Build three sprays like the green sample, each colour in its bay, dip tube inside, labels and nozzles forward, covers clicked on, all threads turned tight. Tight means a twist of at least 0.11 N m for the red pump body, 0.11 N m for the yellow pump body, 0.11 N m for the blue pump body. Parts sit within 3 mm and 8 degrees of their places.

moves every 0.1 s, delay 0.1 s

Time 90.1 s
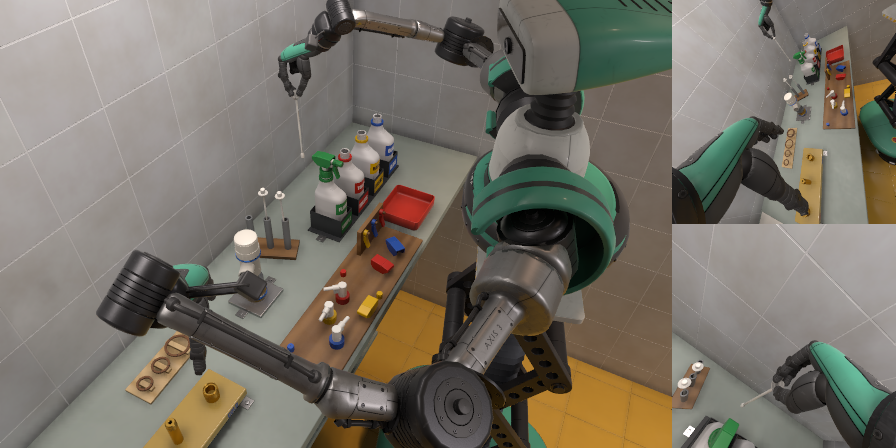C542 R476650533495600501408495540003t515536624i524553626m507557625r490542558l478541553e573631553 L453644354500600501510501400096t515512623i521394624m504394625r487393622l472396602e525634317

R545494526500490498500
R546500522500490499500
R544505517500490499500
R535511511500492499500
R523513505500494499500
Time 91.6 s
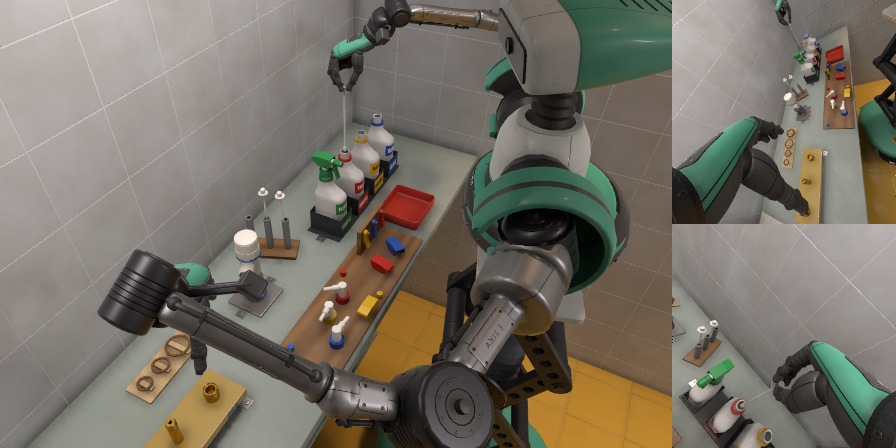C542 R503656546492600499402492519003t515536624i524553626m507557625r490542558l478541553e614626554 L453643354500600500510500400096t515512623i521394624m504394625r487393622l472396602e525634317

R500513500
hold
hold
hold
hold
R500518500
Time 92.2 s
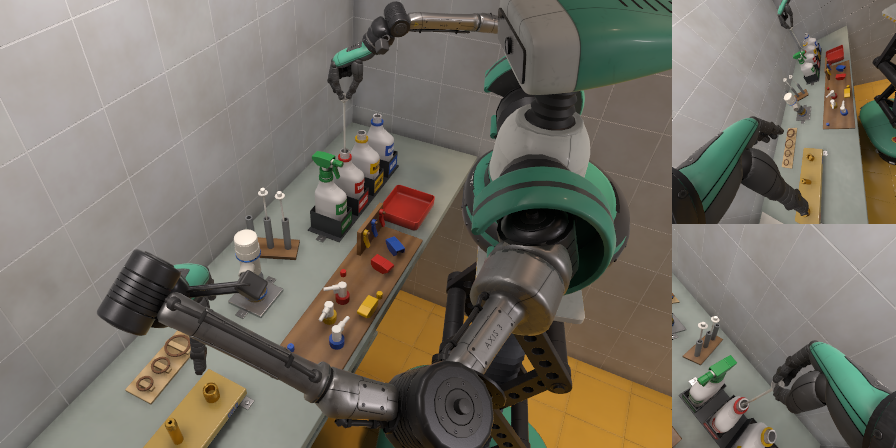C542 R503661546492600499402492519003t515536624i524553626m507557625r490542558l478541553e615625554 L453643354500600500510500400096t515512623i521394624m504394625r487393622l472396602e525634317

R500537500
R501546500
R501545500
R501545500499500500500
R500545500
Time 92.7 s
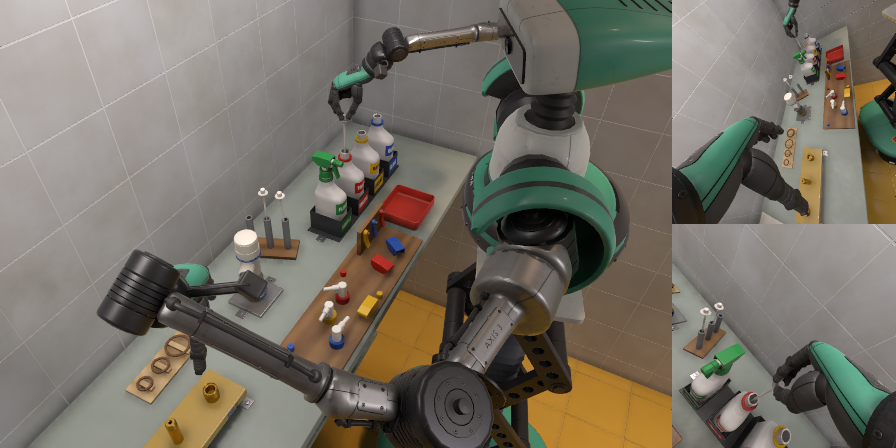C542 R503678546492600499402492519003t515536624i524553626m507557625r490542558l478541553e615626554 L453643354500600500510500400096t515512623i521394624m504394625r487393622l472396602e525634317

R500543500
R501539500
R501527500
R500515500
R500506500
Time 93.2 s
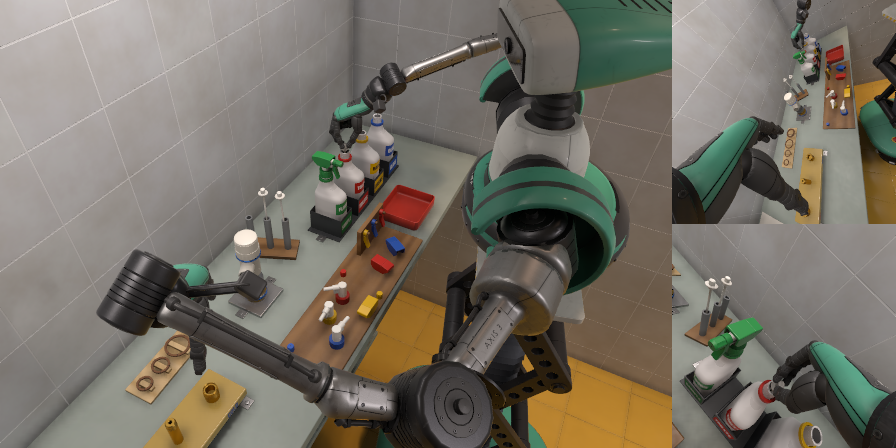C542 R504699546492600498402493519003t515536624i524553626m507557625r490542558l478541553e612628555 L453643354500600500510500400096t515512623i521394624m504394625r487393622l472396602e525634317

hold
hold
Rt501504499i500499499m500498499
R500501500t500499500i500499500m500499500
Ri500501500m500501500
R500499500t500498500i500502500m500502500
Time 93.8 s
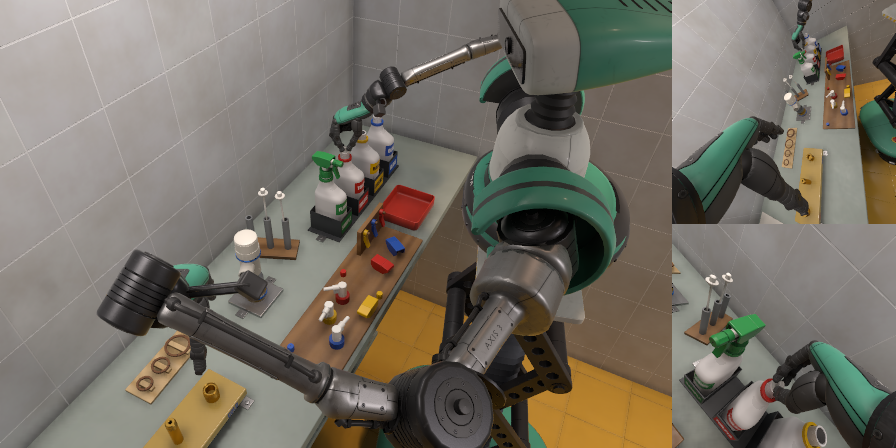C542 R504700546492600498402492519004t515536624i525553626m507557625r490542558l478541553e612628555 L453643354500600500510500400096t515512623i521394624m504394625r487393622l472396602e525634317

R503489499t500498500i500503500m500503500
R507477498t500497500i500503500m500503500
R516471492t500492500i499512500m500508500r500500502l500499502
R524472487t500494500l501498503e527488491
R528472484r501497504l500499502e530488488
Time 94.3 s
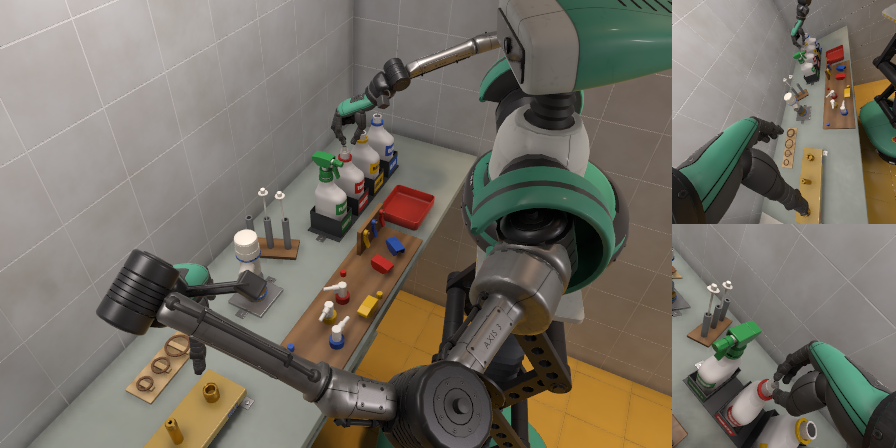C542 R507693544492600498402492519014t515531624i524558626m507562625r490542558l478541553e616625554 L453644354500600500510500400096t515512623i521394624m504394625r487393622l472396602e525634317

R527475485r500497504l500500502e529488487
R517483490l500500502e518491491
Rr500500502e506498497
Rr500500502l501500502
hold
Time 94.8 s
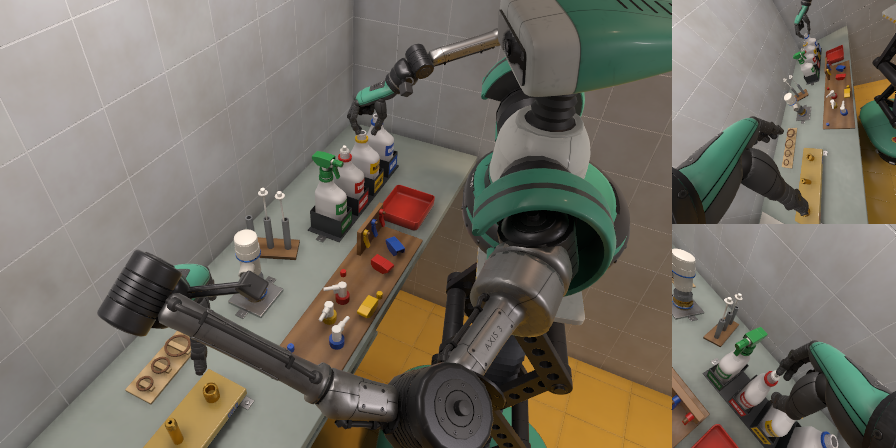C542 R517683538492600499402492519025t515527624i523567626m507567625r490539563l478540557e628621549 L453643354500600501510501400096t515512623i521394624m504394625r487393622l472396602e524634318

Rr500501501l500500502
Rr500501501
R501499500r500501501
Rl501499501
R500499500
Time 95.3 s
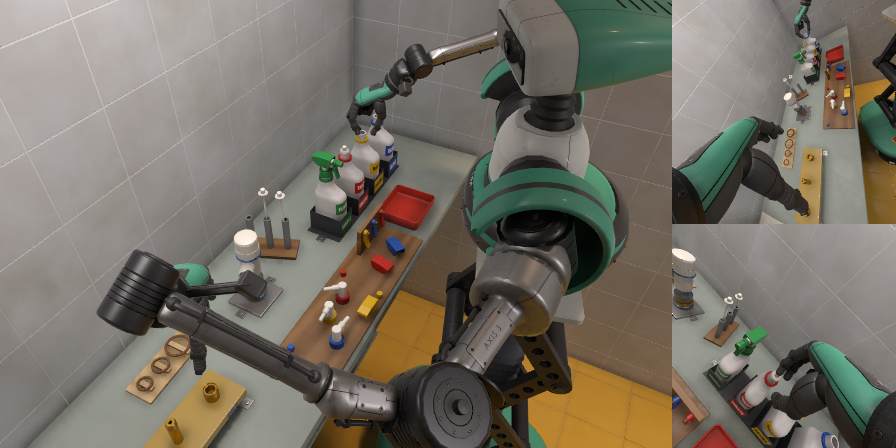C542 R517683538492600498402492519025t515527624i523567626m507567625r490540565l478540559e628621549 L453643354500600500510500400096t515512623i521394624m504394625r487393622l472396602e524634318

hold
hold
hold
hold
R500500499499500501500
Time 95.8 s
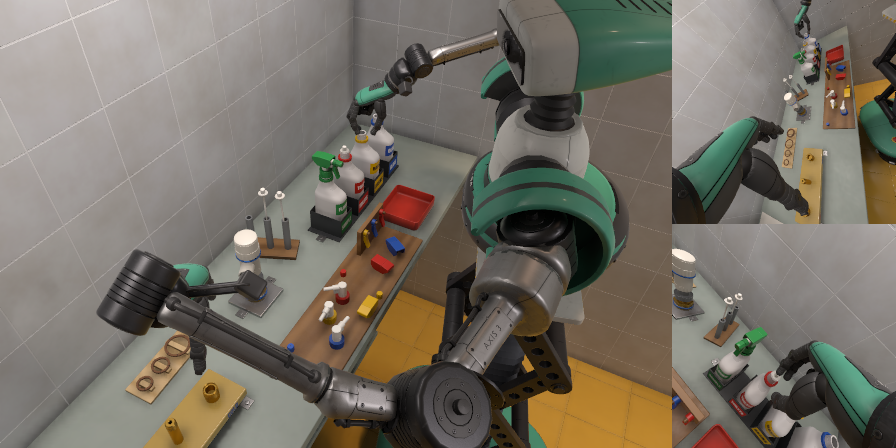C542 R517683538492600498402492519025t515527624i523567626m507567625r490540566l479539560e628621549 L453643354500600500510500400096t515512623i521394624m504394625r487393622l472396602e524634318

R498499496496502501500
R495498491491504501500
R492497486486506502500
R489496481480508502500
R486493476474511502500
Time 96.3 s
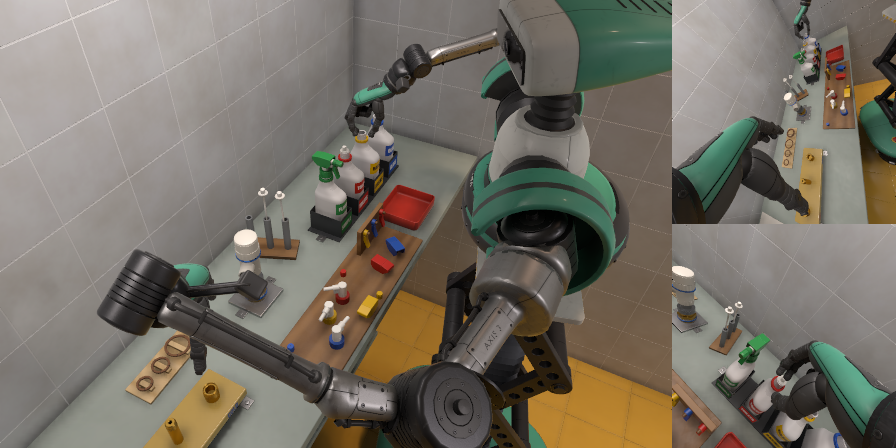C542 R515682534489599487403493525025t515527624i523567626m507567625r490540566l479539560e627621549 L453643354500600500510500400096t515512623i521394624m504394625r487393622l472396602e524634318

R483489473469513502500
R480485471464515502500
R477480470460518501500
R475475470455520499500
R473470473450521496500
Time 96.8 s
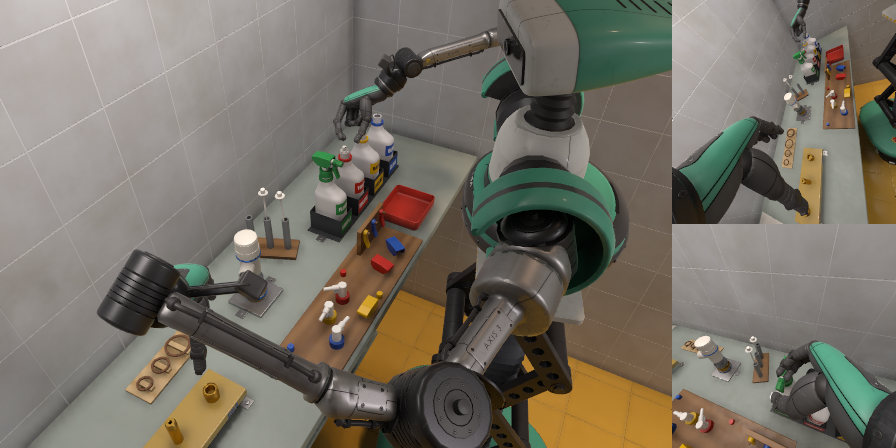C542 R505674518476575438413512548025t515527624i523567626m507567625r490540566l479539560e621624552 L453643354500600500510500400096t515512623i521394624m504394625r487393622l472396602e524634318

R471466478446521494500
R468463483443522492500
R467462490440523488500
R466464497438522485500
R465468504435522483500
